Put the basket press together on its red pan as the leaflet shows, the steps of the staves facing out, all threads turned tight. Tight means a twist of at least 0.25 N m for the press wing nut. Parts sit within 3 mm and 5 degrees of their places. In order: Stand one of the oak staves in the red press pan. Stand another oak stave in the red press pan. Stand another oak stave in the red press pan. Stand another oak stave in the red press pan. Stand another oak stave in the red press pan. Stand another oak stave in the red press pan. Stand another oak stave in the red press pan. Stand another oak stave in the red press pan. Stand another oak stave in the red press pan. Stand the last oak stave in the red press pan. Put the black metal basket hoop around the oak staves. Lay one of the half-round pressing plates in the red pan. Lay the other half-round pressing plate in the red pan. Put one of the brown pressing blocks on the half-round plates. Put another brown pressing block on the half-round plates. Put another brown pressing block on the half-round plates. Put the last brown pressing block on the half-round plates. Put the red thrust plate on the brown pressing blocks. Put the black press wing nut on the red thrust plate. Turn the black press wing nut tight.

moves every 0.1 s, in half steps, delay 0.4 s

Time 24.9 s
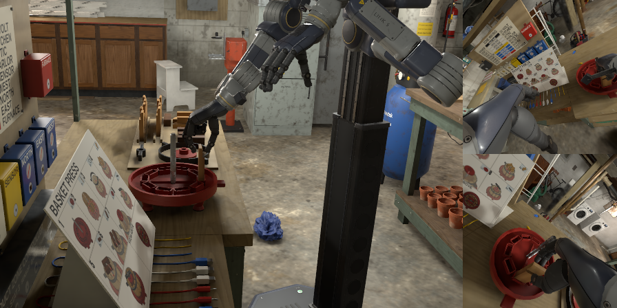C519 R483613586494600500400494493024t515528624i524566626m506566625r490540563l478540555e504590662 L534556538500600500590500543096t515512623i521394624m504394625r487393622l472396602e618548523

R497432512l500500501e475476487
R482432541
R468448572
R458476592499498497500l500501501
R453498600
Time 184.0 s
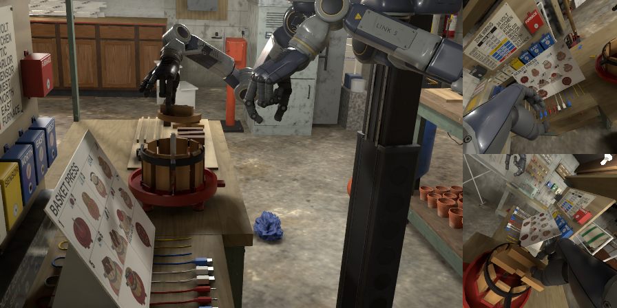C519 R458587596500596472490472404000t523541624i523568628m505541564r482645597l462623585e512584669 L521565499500600500596500527028t515474625i524431625m506432625r491460566l479461560e613536470

R497530458498480499500
R501522479
hold
R502498504499500502500
hold
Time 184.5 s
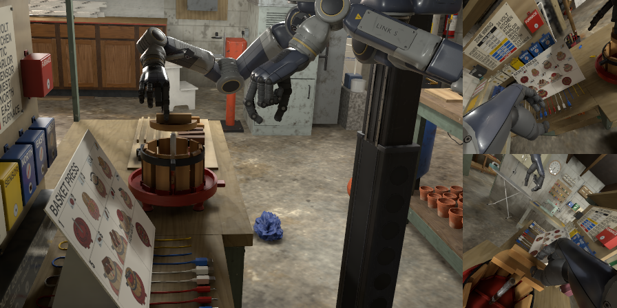C519 R457590576510596473520471406000t523541624i523568628m505541564r482645597l462623585e499576658 L521565498500600500596500527028t515474625i524431625m506432625r491460566l479461560e613536471

hold
hold
hold
R502500504
hold
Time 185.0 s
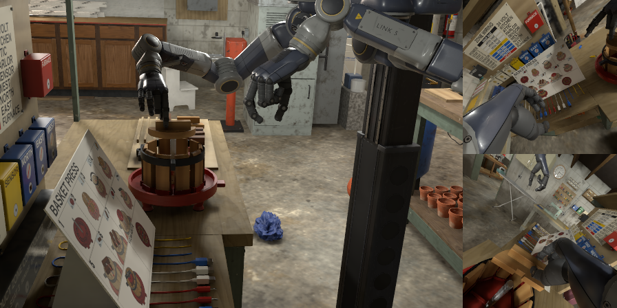C519 R457592574510596473522471407000t523541624i523568628m505541564r482645597l462623585e499576657 L521565499500600500596500527028t515474625i524431625m506432625r491460566l479461560e613536471

hold
hold
R504504509500508500500
R505514515500514500500
R503530514500512500500
R504544509500508500500
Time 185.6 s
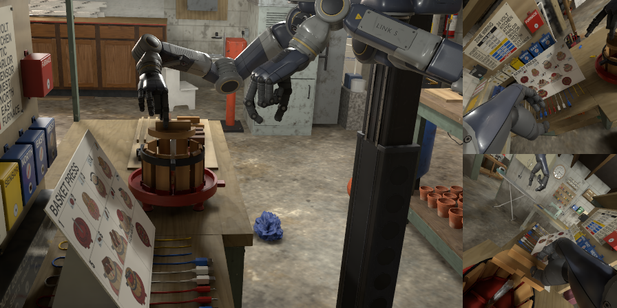C519 R457593575510596473522471407000t523541624i523568628m505541564r482645597l462623585e499577657 L521565499500600500596500527028t515474625i524431625m506432625r491460566l479461560e613536471

R502554504
R501558503
R502558501
R503558502
R503558502e513512498
